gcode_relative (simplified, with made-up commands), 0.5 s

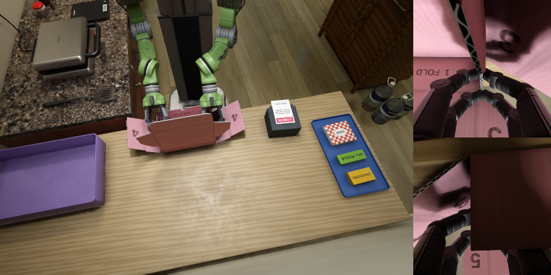R 531 -116 58, 86 9 -51, -9 100 3, 0, tips 18 -8 145, 18 6 145, -18 5 146, -18 -6 147. L 550 118 68, 76 7 -65, -9 100 -1, 0, tips 18 5 145, 18 -7 145, -18 -4 144, -18 5 145. Base. Camera 987 109 897, -43 -3 -90, 3 100 -4

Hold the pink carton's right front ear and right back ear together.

T1 G91 G1 X1.2 Y-0.3 Z3.5 A-0.7 B7.3 C0.0 S23.5
T1 M100 (thumb) 1.0 -17.2 1.1
T1 M100 (index) 0.0 17.5 0.1
T1 M100 (middle) 0.0 17.8 0.4
T1 M100 (ring) 0.0 -16.8 0.4
T2 G91 G1 X1.7 Y0.6 Z2.1 A-0.3 B3.5 C1.8 S0.0
